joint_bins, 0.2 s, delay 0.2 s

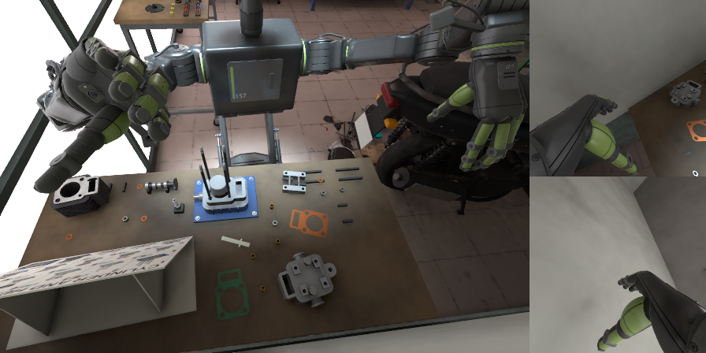R joints 99 50 -61 94 39 -19 -20, 617 -202 1341, 98 -8 17, 0 88 47, 96, tips 15 -12 123, 21 106 124, 4 106 125, -13 107 122, -28 104 102. L joints 123 49 -79 80 86 -98 31, 516 300 1172, 0 0 -100, -100 0 0, 96, tips 15 12 123, 21 -106 124, 4 -106 125, -13 -107 122, -28 -104 102. Torso joints 299. Base. Camera 760 -98 1498, -54 12 -83, 17 99 3

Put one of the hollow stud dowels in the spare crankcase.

125 136 139 134 163 85 154 255 128 128 128 128 128 128 128 128 128 128 128 128 128 128 128 129 127 128 127 128 127 127 255 128 128 128 128 128 128 128 128 128 128 128 128 128 128 128 127 128 128 128
